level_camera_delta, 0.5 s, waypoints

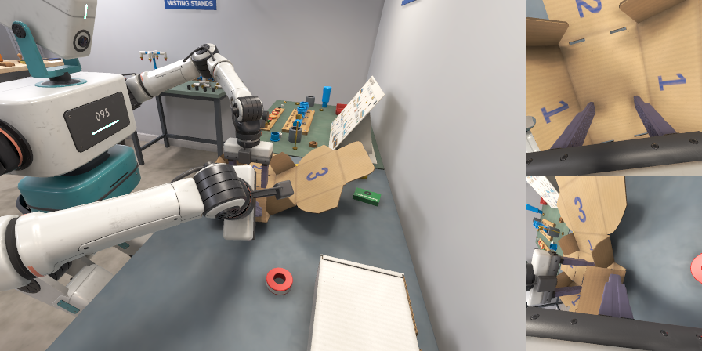R -5 375 456, 19 70 69, 1 70 -71, 0. L -32 440 628, 0 100 1, 97 0 -22, 80. Base. Camera 1255, 2 52 86, 100 -3 0

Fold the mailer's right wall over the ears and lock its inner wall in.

R507479541514498491500 L500512499499500500500 B500500500
